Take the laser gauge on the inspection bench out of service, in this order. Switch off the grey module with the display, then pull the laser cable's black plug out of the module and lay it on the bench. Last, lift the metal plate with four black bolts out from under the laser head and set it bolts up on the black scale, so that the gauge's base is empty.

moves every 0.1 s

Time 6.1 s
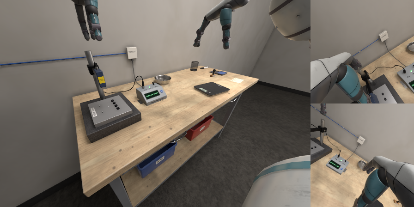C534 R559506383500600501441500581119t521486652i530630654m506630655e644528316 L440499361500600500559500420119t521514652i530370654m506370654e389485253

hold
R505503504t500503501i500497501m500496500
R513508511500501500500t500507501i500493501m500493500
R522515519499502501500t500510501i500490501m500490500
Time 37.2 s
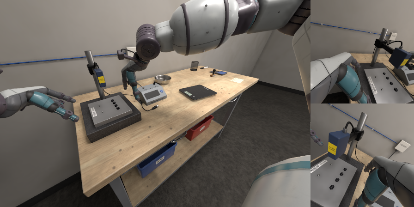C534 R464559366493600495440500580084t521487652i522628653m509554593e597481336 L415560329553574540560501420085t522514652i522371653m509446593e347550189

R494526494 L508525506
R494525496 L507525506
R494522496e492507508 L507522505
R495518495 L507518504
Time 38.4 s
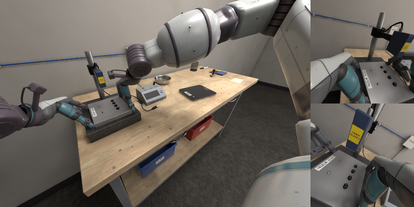C534 R457572360493600495442500581087t512486650i517631651m509554593e586481340 L423572335553575540561500420087t515516651i517370652m509446593e348558198

Rt515502502i508498502 Lt509497502i506500501
Rt518502502i509498502 Lt510497502i507500501
Rt519502502 Lt512496502
R492501494t519503502i510497502 L508501505t513496502i508501501
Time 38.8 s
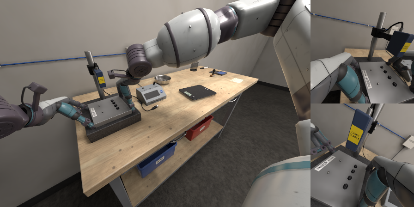C534 R457572360493600495442500581086t513486651i517631652m509554593e586482340 L423572335553575540561500420087t515515651i517370652m509446593e348558198

R493493494t520503502i511497502 L508493505501501499500t514496502i509501501
R494485493499498501500t521503502i512497502 L509486504t515495503i510501502
R497479490499498502500t520502502i512497503 L513479500t516495503i511505503
R505477483499498503500t521501501i512496503 L520478492503502499500t519496503i512507504e500492504
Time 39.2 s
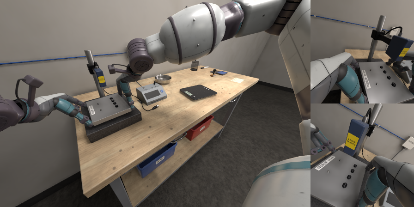C534 R458567359492599494441500581085t517487652i520632652m509554593e590481338 L424567334553575540561499421086t511513651i517368651m509446593e349556197

R515481473498498503500t522501501 L530483483t523497502i512510504e499495501
R523488466498498504500t522501501i511494503 L538489475503502498500t524497503i513511505e500499500
R529492461497498504500t522502501i512495502 L545493471503502498500t526495503i514512505e500503501
R534492462497498504500t522504502 L551494472504502497500t527494503i513513505e503505509
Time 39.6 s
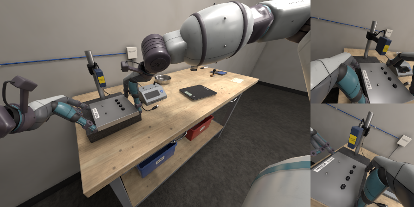C534 R470564348487599491441499581087t519483651i520627653m509554593e605486334 L435564323554573541561499421088t515517650i519371652m509446593e348554195

R540493468497498503500t521505502 L558495479t526493503i513514505e505507525
R544495481496499503500t521507502i512499501 L562497493503502497500t525491504i513514505e510509544
R544497499496499504500t521508503 L562499512503503497500t526490504i513515505e515511559
R542499513496499504500t524508503i513500501 L560501526503503496500t527488503e521513567
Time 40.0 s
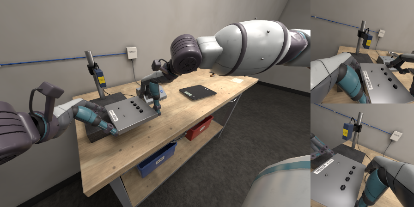C534 R490563346482598488442499582087t517483650i520627653m509554593e629507326 L455563321556571543561500421088t518518650i520373653m509446593e350556206

R539500521t525509503i513501501 L557502535502503496500t525488504i513515504e526513570
R537500524498498502500t526509503 L555501538503503496500t525487504i513515504e530513568
R535499525499498502500t525509503i514500501 L554501538503502496500t526486503e532513565
R535499525499499502500t525508503 L555502538503502496500t526486504e535514562
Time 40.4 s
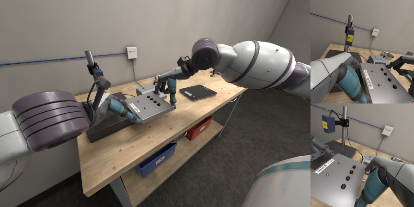C534 R508564359480597485442501582085t517486651i520630652m509554593e643536318 L472564334559568544560500420088t521517651i522372653m509446593e360560229

R535499525t527507502 L556501539503503495500t526486503e537513558
R535499525t528507502i515498502 L556502539503503495500t526485503e539513555
R534499524 L555502538503502496500e541512552
R534499524501499501500t529507502 L556501538503502496500t525484504e543511550
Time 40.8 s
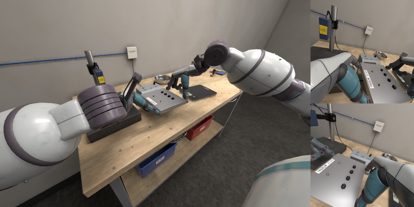C534 R526565373480597484443501582085t518487652i520631652m509554593e646556312 L489566348562565545559500419088t522516651i523371653m509446593e372564248

R534499524t530507501i516497502 L556501539503502496500e544510547
R534499525 L556502539503502496500t524483504i510517505e545509545
R533499525i516496503e502513493 L556501539503502496500t523483504i509517505e547508542
R532499524t530507501i516496503e502509494 L556501538503501496500t522483504e549507540
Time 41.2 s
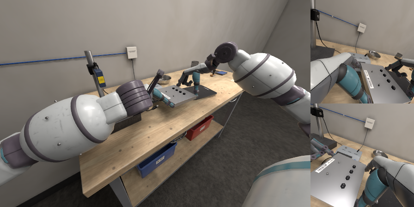C534 R544566387479597485444501583085t520487652i521631652m509554593e647565307 L506567362565561545557500418087t522515651i523371653m509446593e386567263

R533498524501499501500e501506496 L557501538503501496500t522482504e550506538
R533498525t530505500i516494503 L557501538t524482504e551505537
R533498525500499501500 L557501539503501497500e550495535
R532498525500499501500 L557500539503501497500i508517505e545472535
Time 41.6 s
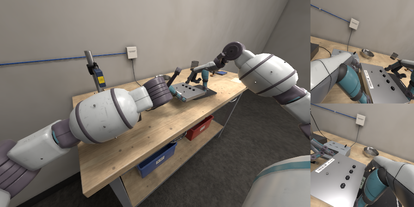C534 R561567401479597485445501583085t521487652i521630652m509554593e647567306 L523568376567559545556500417087t521516651i523371653m509446593e402567276

R532498524i516494503 L557500538502501497500e542452534
R532498524501499501500t530506500 L557499537502501498500t524481504i508516504e547452533
R532497524 L558499538t525481504e554472529
R531498525t529506500 L558500538t525480504e560491526
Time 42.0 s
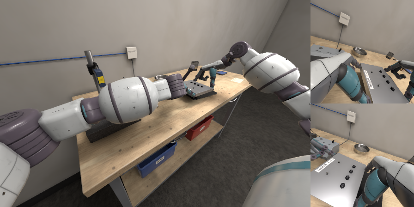C534 R579568415479597486445501584086t522486652i521630653m509554593e647564308 L540569391568558545555500417087t521516651i522372653m509446593e416550287

R531498526500499501500 L558500538502500498500e563498523
R529498524t527507501 L555500536t525479504e563500520
R524498519501499501500 L551501532i508516504e559501516
R516502512t527507501 L543506524501500499500t524478504e550505512
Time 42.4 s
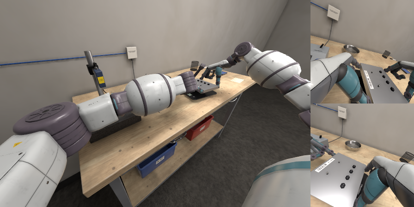C534 R594570427479597485447501585085t521486652i521630653m509554593e646557311 L555570403569557545554500416087t522516651i522372653m509446593e435549293

R504509504i516494503 L531513516t524477504e536510507
R494514497 L522518509e526513504
R489513494501498501500 L517517505t524477505i507516505e519512502
R488509492 L516513503t524476505e517511502
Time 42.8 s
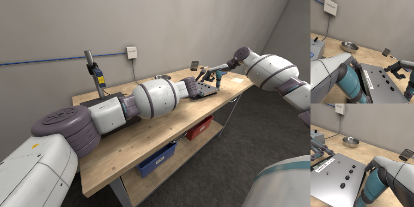C534 R597577429479597485447501585085t521486652i522630653m509554593e646557311 L558577406569558544554500416087t521516651i522371653m509446593e440552294

R489507491 L516510503501499498500t524476505e517509502
R489505491 L516508503t525476505
Ri515493503 Lt526476505
Rt527506500 Lt526475504
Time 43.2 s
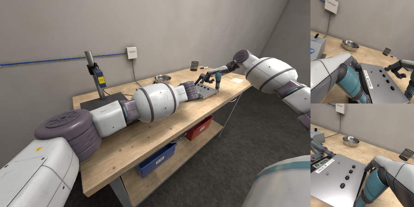C534 R597579430479597487447500585085t521487652i522630652m509554593e646560310 L558581406569557545554501416086t520515651i522371653m509446593e441555294

R488501493
hold
R491500494t527506500i515493503 L513497504t527475504
R495499497t530506500 L508495500
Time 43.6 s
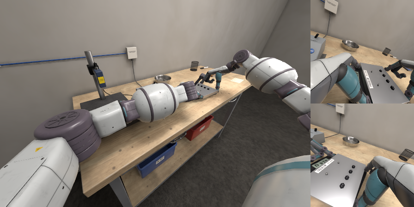C534 R597579430479597487447499585086t524486652i523629653m509554593e646560310 L558581405569557545554501416085t521514652i522372653m509446593e440555294

R500498500 L503493497t527475504
R504497501i512494502 L499492496e498498500
R505493502t519507500i508496501 L496490495t523481503i504510502e495495500
R505487503t512505500i504501499 L493486495t520486501i501504500e492492499
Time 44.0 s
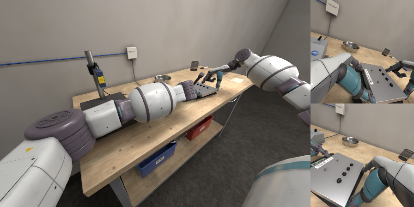C534 R600578432478597486445500584075t541491653i534620657m509554593e646556312 L556578402570556544553501415062t535499656i529387657m509446593e437554293

R505478503t509501499i501506497 L490479494t514493500i496491497
R505467503t503498499i497510496 L486470491t494509499i494485496
R504462503501500499500t485495500i490510496 L481464487t484519497i494487496e478471496
R501459501502500497500t481494500i489508497 L477460482499500501500t483518497i496493498e472453494
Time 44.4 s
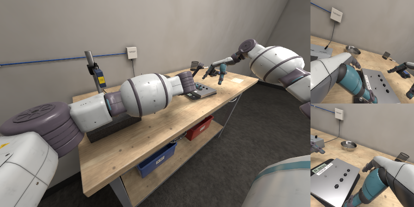C534 R602565433479597487445500584080t539489652i527624655m509554593e645550314 L550566399569556546555500416077t533506654i523373653m509446593e430548292

R497463498502500496500t481496500 L472462477499500502500t485511497i498497499e466454490
R493472495503500495500t487499499i496505498 L470467471498500503500e465466487
R492484495503500495500t492500500 L468473468497500503500e463464483
R496493498 L467475468497501504500e463453479
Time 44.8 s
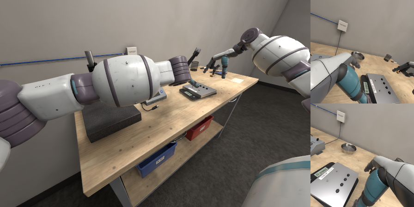C534 R600555432485598490445500584085t523486652i522629653m509554593e645546315 L539554388567559545555500417085t522514652i521371653m509446593e417532288

L468476468497501504500e466456478
L471478469497501504500e470468479
L475482474e474478481
L480486481498501502500e480486485
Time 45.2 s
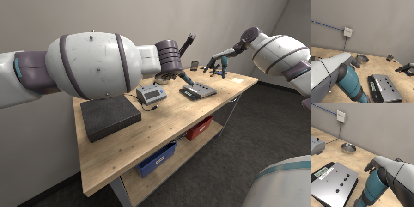C534 R600554432485598491445500584086t521486652i521630653m509554593e645546316 L526544375565563543555500417085t522514652i521371653m509446593e404518279

L486491488498500502500e487490490
L494496494
hold
hold
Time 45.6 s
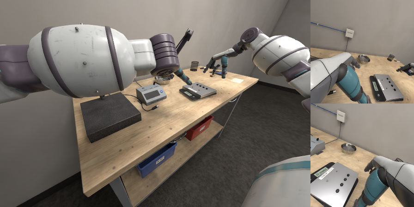C534 R600555432485598490445500584086t521486652i521630653m509554593e645546315 L523543372564564542555500417085t522514652i521371653m509446593e400516276

hold
hold
hold
R500500500
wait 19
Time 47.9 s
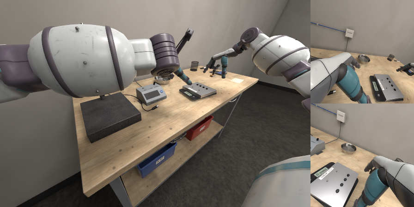C534 R600554432485598490445500584086t521486652i521630653m509554593e645546315 L523543372564564542555500417085t522514652i521371653m509446593e401516276

R488501495500501499500t500508502i500497501 L492497491500500501500
R475503489501502498500t500511502i500494502 L484494482499500502500e482492486
R461504482502503497500t500513501i500491502 L474491472499500502500e475489479
R454503479502504497500t500511500i500490501 L470489465498501503500e470486473
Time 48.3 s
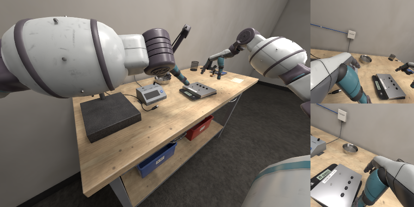C534 R591556428488599492447500585071t522497654i521623655m509554593e645550314 L517541366563566542555501417085t522514652i521371653m509446593e395513271

R449505477502505496500t500509499i500490500 L466489461497501503500e468487469
R447505477502505496500t500509500i500491500 L465488460497500504500e468484466
R446506476502504496500t500510500i500490500 L465488459497500504500e468483463
R446506475501504497500t500511500i500490500 L466488459497500504500e470484462
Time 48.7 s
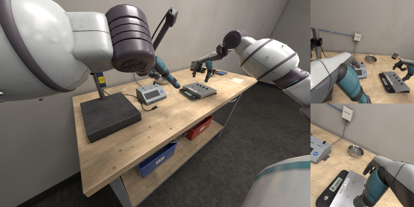C534 R570558418493600496454500589053t522509653i522610655m509554593e646552313 L503536349559570540555501417085t522514652i521371653m509446593e382507258

R447506475501505497500t500509500i500490500 L467489461497500503500e472488462
R448507477502505497500t500503500i500496500 L470491466497501503500e475491464
R452509479502504497500t500502500i500496500 L477492474497501503500
R459513482501503497500 L484495482
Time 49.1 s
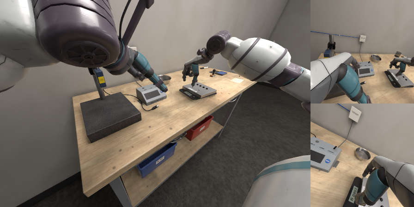C534 R551560410498600499459500591041t522516653i522602655m509554593e645544316 L492532336557573538555500416085t522514652i521371653m509446593e372503244

R472520488t500509499i501489499m500500497 L492498491
R484525493500501500500t500501500i500498500m500500501 L497500497
R493528497m500500501
R498529499
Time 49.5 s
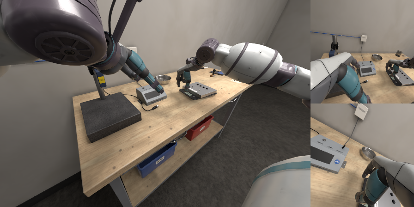C534 R540570405500600500462500592035t522520653i522597655m509554593e644541317 L489532332556574537555500416085t522514652i521371653m509446593e370503241

R500529500500500500500 L501499500500500501500
R501528500
R505521502 L500500500
R509513504
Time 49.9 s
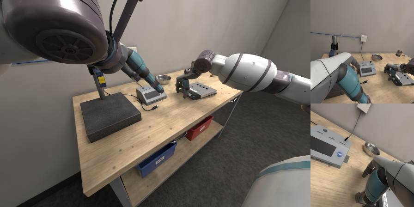C534 R541581405500600499462501592037t522518653i522598655m509554593e645545316 L489532332556574537555500416085t522514652i521371653m509446593e370503241

R512505506
R514502506
R518502508
R521502510e504512493
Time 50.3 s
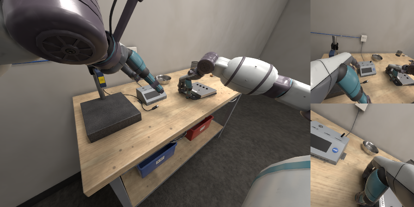C534 R546582408500600500461500592037t523518653i523598655m509554593e646551314 L489532333556574537555500416085t522514652i521371653m509446593e370503241

R527502513t498499500i497500499e504514492
R531502514e504514492
R533502515t496499500
R532501515t495499500i497500500
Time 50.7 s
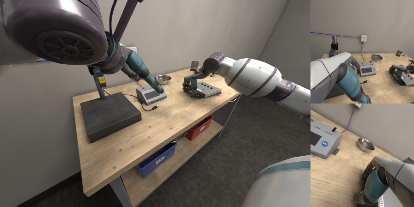C534 R556582412500600500461500592037t525518653i522598654m509554593e647556311 L489532332556574537555500416085t522514652i521371653m509446593e370503241

R532501515i497501500
R532502515t494499499
R532502515t493499499
R532502514
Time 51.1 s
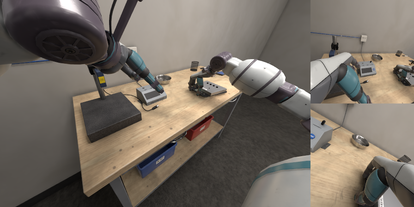C534 R568582418500600500461500592038t524518653i521598654m509554593e648561309 L489531333556574537555500416085t522514652i521371653m509446593e370503241

R530502513t492499500
R525502512
R516502508t492500499
R509502504t492500499
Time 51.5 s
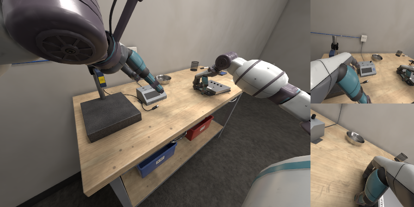C534 R577582422500600500462500592038t523517653i521598654m509554593e648563308 L489531333556574537555500416085t522514652i521371653m509446593e370503241

Ri499502500
Rt492500499
hold
Rt491500499
L502500501
Rt491500500
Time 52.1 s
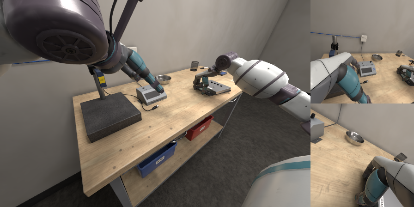C534 R577582422500600500462500593038t523518653i521598654m509554593e648563308 L489531333556574537555500416085t522514652i521371653m509446593e370503241

L502500502
Rt490500499
Rt490500499
hold
R501499501i500502500
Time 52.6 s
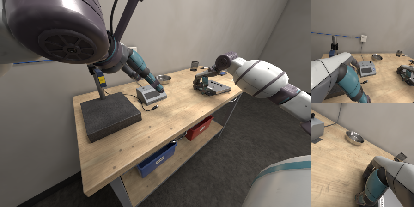C534 R577582422500600500462500593038t522518653i521598654m509554593e648563308 L489531333556574537555500416085t522514652i521371653m509446593e370503241

R496493499t490500499
R492484497
R492470496i500499500
R494459495t498496500i500502500
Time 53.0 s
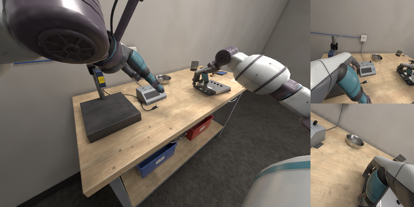C534 R574574420500600500462500593038t513518652i521599654m509554593e647560309 L489531333556575537555500416085t522514652i521371653m509446593e370503241

R498450492t506493501i500506500
R501447489500500500500t508490501i500509500
R503448487t507489500i501510500
R503455487t503489500i500510500
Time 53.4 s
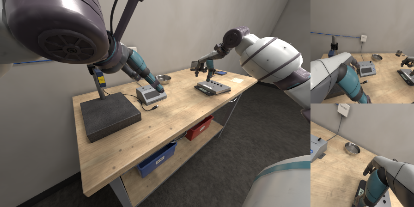C534 R574553416500600500462500593055t521506653i521610655m509554593e646554312 L489531333556574537555500416085t522514652i521371653m509446593e370503241

R503466489t501489500i500511500
R502478493t500489500i500510500
R501490497t500489500i500509500
Rt500490499i500510499
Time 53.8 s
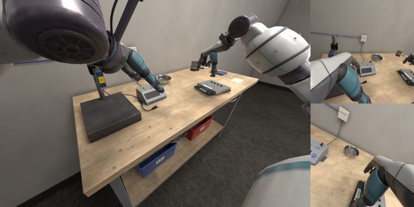C534 R575545413500600500462500593077t521491653i521624654m509554593e646550313 L489531333556574537555500416085t522514652i521371653m509446593e370503241

Rt500493498
hold
Rt501499500
hold
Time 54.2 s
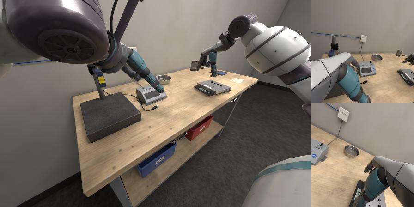C534 R575545413500600500462500593083t521486652i521625654m509554593e646550313 L489531333556574537555500416085t522514652i521371653m509446593e370503241

hold
hold
hold
hold
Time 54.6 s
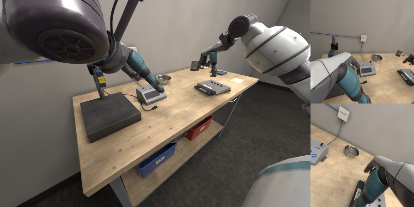C534 R575545413500600500462500593083t522486652i521625654m509554593e646550313 L489531333556574537555500416085t522514652i521371653m509446593e370503241

hold
hold
hold
hold
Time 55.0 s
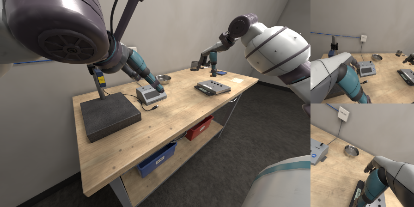C534 R575545413500600500462500593083t522486652i521625654m509554593e646550313 L489531333556574537555500416085t522514652i521371653m509446593e370503241

done
